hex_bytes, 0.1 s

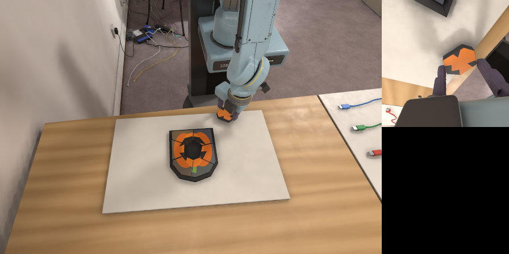R 134 535 382, 0 100 0, -64 0 77, 55. Base. Camera 575, -1 84 54, 100 1 0

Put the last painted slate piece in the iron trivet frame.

84E80B7B87FE7FE71E5D1800800800
